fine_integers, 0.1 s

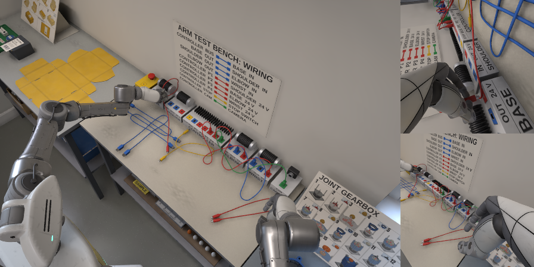R 564 -329 1123, -12 32 -94, 93 37 0, 12, tips 15 31 134, 17 71 135, 7 47 80, -11 43 71. L 847 480 886, 84 26 -47, -30 95 0, 0, tips 18 -41 122, 19 -62 123, 7 -49 68, -11 -46 60. Base. Camera 132 -455 2058, 44 42 -79, 68 -73 0
56359,-32934,112295,-15988,-23480,-2828,1198,1529,3059,13400,1671,7052,13504,678,4701,8033,-1074,4346,7132,84662,47954,88621,-3102,20460,1862,0,1817,-4126,12175,1891,-6210,12307,710,-4862,6772,-1079,-4636,5990,0,0,0

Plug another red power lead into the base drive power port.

56357,-32928,112306,-15981,-23472,-2844,1192,1491,3028,13392,1646,7095,13506,670,4682,8021,-1074,4275,7092,84670,47932,88678,-3137,20450,1871,0,2218,-7226,10461,2593,-3203,10152,713,-4781,6838,-1074,-4555,6053,-17,-18,-2
